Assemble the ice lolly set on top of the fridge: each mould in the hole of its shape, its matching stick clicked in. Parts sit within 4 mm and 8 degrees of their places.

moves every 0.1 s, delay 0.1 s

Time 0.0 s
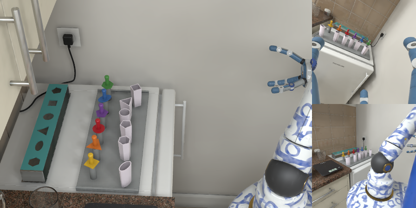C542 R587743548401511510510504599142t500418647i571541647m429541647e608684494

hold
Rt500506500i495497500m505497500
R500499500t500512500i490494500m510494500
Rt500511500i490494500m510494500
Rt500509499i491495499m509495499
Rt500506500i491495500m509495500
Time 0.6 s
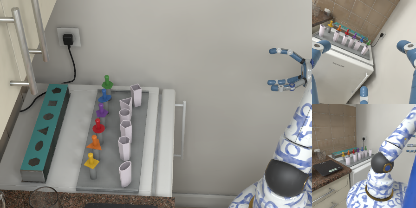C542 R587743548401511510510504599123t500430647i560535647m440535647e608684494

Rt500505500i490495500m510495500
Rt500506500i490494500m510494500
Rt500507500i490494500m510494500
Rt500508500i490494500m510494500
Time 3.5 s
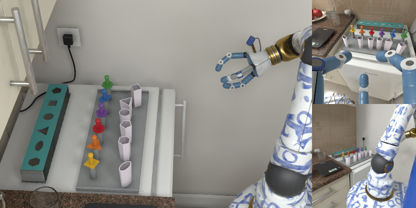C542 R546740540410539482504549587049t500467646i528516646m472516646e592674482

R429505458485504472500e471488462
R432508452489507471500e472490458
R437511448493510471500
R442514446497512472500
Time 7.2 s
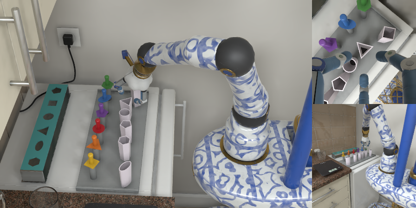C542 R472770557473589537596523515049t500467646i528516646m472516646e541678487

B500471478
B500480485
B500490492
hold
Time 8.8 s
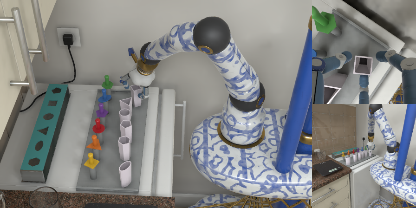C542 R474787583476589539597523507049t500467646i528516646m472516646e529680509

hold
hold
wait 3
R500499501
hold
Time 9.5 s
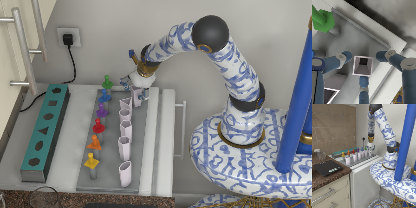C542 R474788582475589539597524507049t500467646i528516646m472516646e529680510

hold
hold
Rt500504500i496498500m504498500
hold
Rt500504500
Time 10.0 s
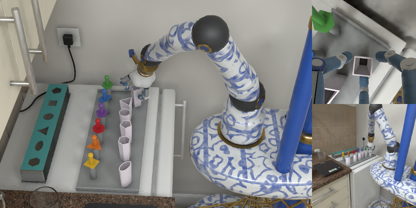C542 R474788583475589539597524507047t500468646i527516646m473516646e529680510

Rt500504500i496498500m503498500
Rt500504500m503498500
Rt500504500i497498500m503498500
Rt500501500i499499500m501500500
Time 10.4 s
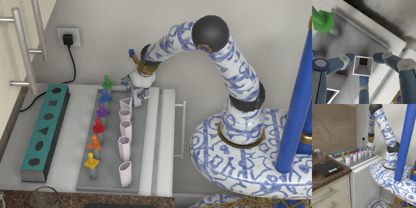C542 R474788583475589539597524507038t500473646i523514646m477514646e529680510

Rt500503498i495497498m505497498
R500494500500498500500t500504498
R500484500500495500500t500505499i494496498m505496498
R498470500500490500500
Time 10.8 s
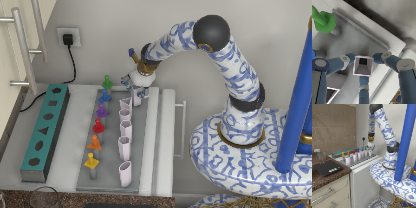C542 R474787583475589539597524507036t500474646i522513646m478513646e530679510

R494455500500486499500e534485506
R488448499500483499500
R479449498500482499500
R467458496500482499500
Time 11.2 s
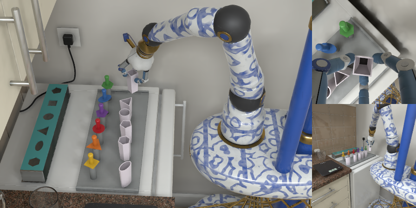C542 R470768582468589532593524528035t500475647i522513646m478513646e542674513

R455469495500482499500
R448481495500482500500
R444492494499482500500
R442500493499482500500
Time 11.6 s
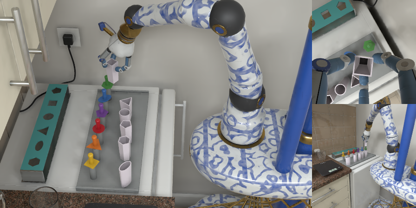C542 R452756580462590523583522551035t500475647i522513646m478513646e540673519

R442504492499482501500e453521504
R442505493499482501500e451528500
R443507493499482501500e449534500
R443513493499481501500e450539503
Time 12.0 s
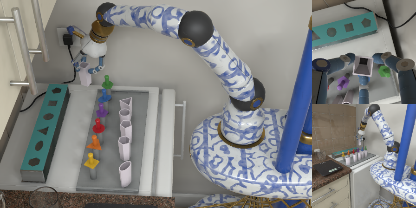C542 R428757576459590513568521570035t500475647i522513646m478513646e520682520

R445518493499481502500e452544507
R454524495499482502500e459543509
R469528497499484501500e469537508
R484523499499488501500e481525505
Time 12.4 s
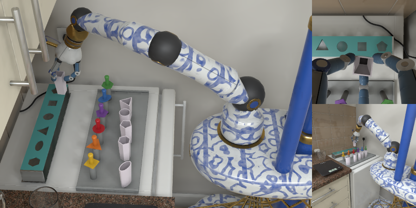C542 R409764573458591502550521584035t500475647i522513646m478513646e500700522

R494512499t500505498i496496498m505498499e493510502
Re499501500
R500500500500500501500
hold
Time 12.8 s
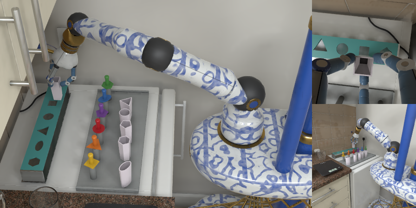C542 R404770572457590497541522589035t500475646i522513646m478513646e495706524

R495502500
R488504500
R485506500e489517504
R488508500e489519501
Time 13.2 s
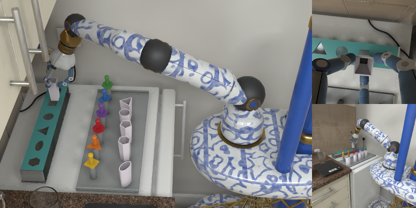C542 R401771572457590497541522589035t500475646i522513646m479513646e493708525

R492511499e492515499
R497513500e495509498
R500517501
R501523500
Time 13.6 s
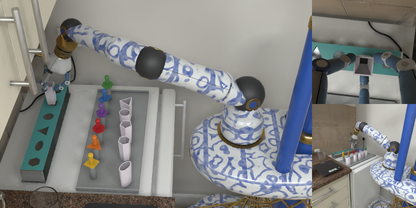C542 R398776572457590497541522589035t500475646i522513646m479513646e490715525

R500526500
R500524500
R500518500
R500511500
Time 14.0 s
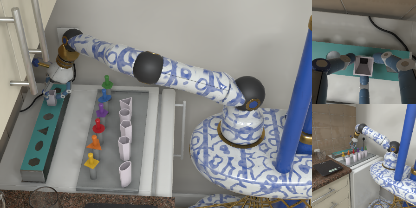C542 R398785572457590497540522589035t500475646i522513646m479513646e488718524

R500506500
hold
hold
hold
Rt500502499i497498499m502498499
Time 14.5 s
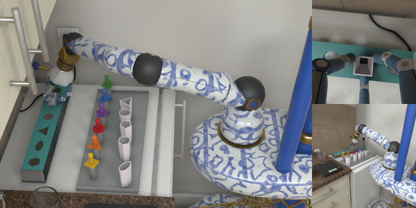C542 R398789572457590497540522589035t500475646i523513646m479513646e488719523

Rt500501500i499500500m501500500
Rt500499500i501500500m499501500
Rt500498500i502501500m498501500
Rt500498500i502501500m498501500
Rt500497500i503501500m497502500
Rt500494500i504502500m495503500
Rm495502500
hold
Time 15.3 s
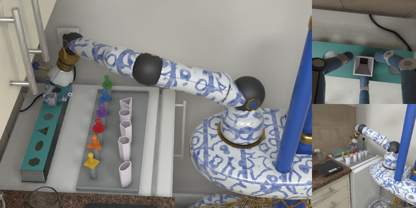C542 R398789572457590497540522589044t500470647i526515647m475516647e488719523

hold
Ri501501500
hold
R501499500
R501498500
R500491500
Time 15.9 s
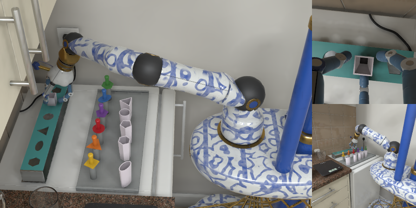C542 R398789572457590497540522589050t500467647i529517647m471517647e488719523

R500480500
R507469498500501500500
R520463493500502500500
R534465488500503500500
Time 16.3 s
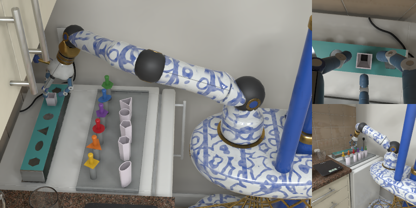C542 R400779572457590497541522588051t500467647i529517647m471517647e489716523

R545475484500503500500
R551486482500503500500
R554493480500503500500
R555497480500503499500e542468475
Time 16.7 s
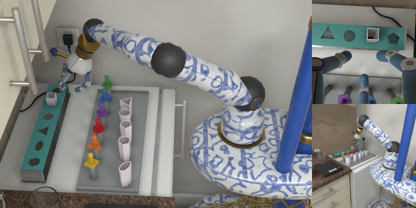C542 R419770565455589499545523586051t500467647i529517647m471517647e502701510

R555500480500503499500e543471479
R555501481500503499500e544475480
R555502481500503499500
R554505481500503499500
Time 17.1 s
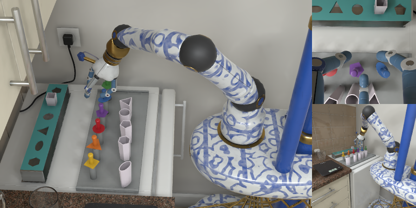C542 R442770558454589501548524584051t500467647i529517647m471517647e521688501

R554509481500503499500
R547514483500503499500
R535519488500502499500e522498489
R520518494500502499500e509501493
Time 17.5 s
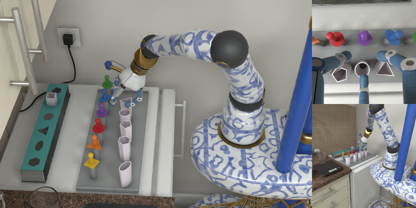C542 R461773551453588503551524582051t500467647i529517647m471517647e540681496

R508510497e502501496
Re500500498
hold
hold
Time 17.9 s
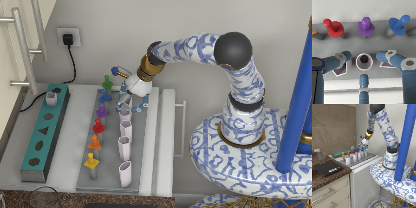C542 R466778549454589504553524581051t500467647i529517647m471517647e542681494

R500506501
R500512501501501500500
R500518500
R500521500
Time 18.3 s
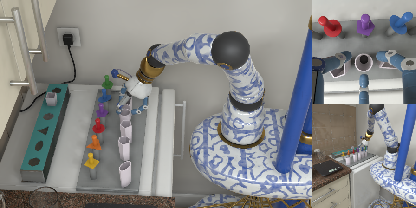C542 R466781550454589505554523581051t500467647i529517647m471517647e540681495

R501518500
R501513501
R500506500
R500502500
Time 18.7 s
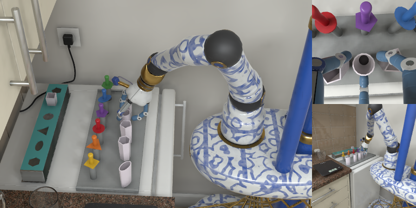C542 R466788550454589505554523581051t500467647i529517647m471517647e536682497

hold
hold
Rt500503500i498498500m502498500
Rt500505500i496497500m504497500
Rt500505500m504497500
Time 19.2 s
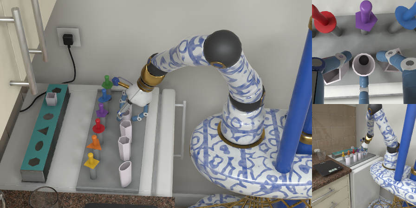C542 R466788549454589505554523581050t500467647i529517647m471517647e536682497

Rt500505500i496498500m505498500
Rt500505500i496498500m505498500
Rt500505500i496498500m505498500
Rt500501499i498499499m502499499
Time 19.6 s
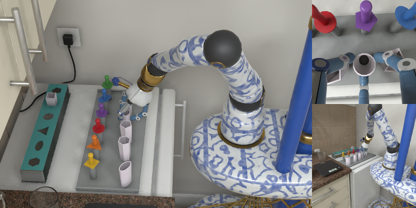C542 R466788549454589505554523581038t500474647i524514647m477514647e536682497

Rt500504498i494497497m506496497
R500498500
R500490500
R499478500m505497498
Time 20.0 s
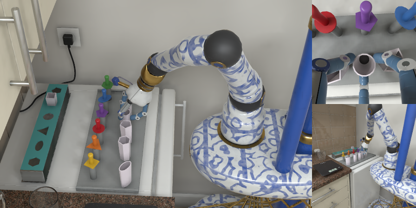C542 R466788549454589505554523581036t500474646i523513646m478513646e536682497

R497463500499499499500i496497499e518499491
R493452501499498499500e516502486
R488448502500498498500
R481450502
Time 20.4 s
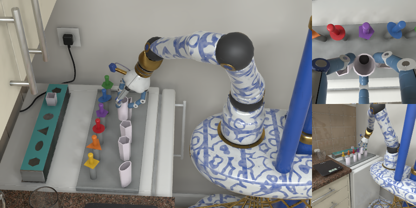C542 R464771549455589504552523582036t500474646i523513646m478513646e543681494

R469458503500499499500
R458468504500498499500e474504509
R449482505e462508513
R446494505500499499500e457513514
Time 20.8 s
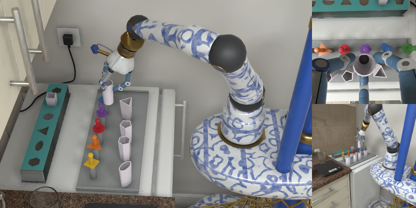C542 R451755551457590503551521583036t500474646i523513646m478513646e538683493

R445501505500498500500e454518515
R444503505
R444507505499498501500
R445511505
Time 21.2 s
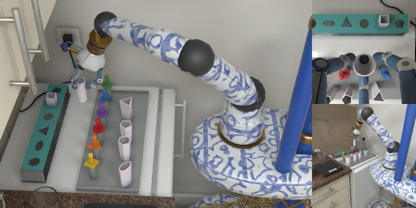C542 R428755552459591503550520584036t500474646i523513646m478513646e519690499

R448519506499499500500
R454526505500498500500
R467530503
R481529501
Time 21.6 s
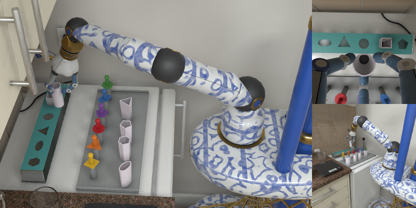C542 R407764554461592501549520585036t500474646i523513646m478513646e501703507

R493518500499499501500
R498507500
hold
R500500500
